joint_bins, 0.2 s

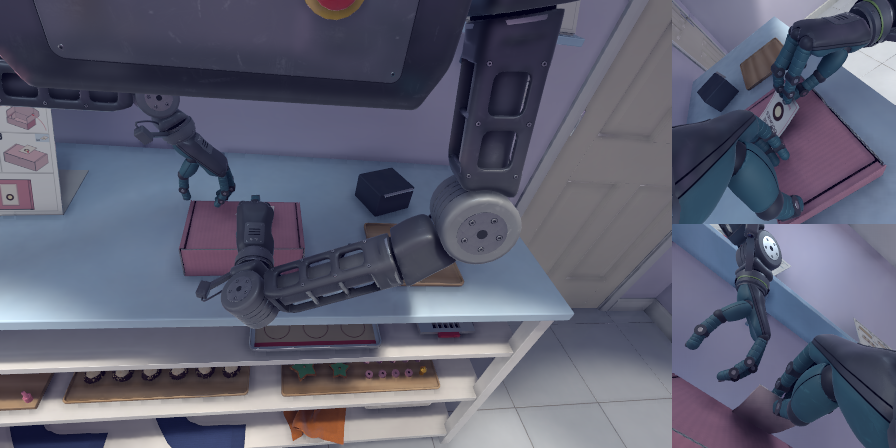R joints -14 13 -76 76 69 90 -62, 222 -1 136, 87 -7 -49, 49 -2 87, 0, tips 15 40 124, 23 50 125, 6 51 125, -10 43 56. L joints 23 48 -71 116 49 -56 -30, 283 102 131, 1 20 -98, 2 98 20, 46, tips 15 -16 124, 21 -78 125, 4 -78 125, -12 -78 122. Torso joints 720. Base. Camera -376 -10 624, 74 -21 -64, -16 -98 13

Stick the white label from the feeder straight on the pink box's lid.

128 124 128 117 127 131 135 0 128 128 128 128 128 128 128 128 128 128 128 128 129 112 125 121 119 122 135 124 128 128 128 128 128 128 128 128 128 128 128 128 128 128 128 128
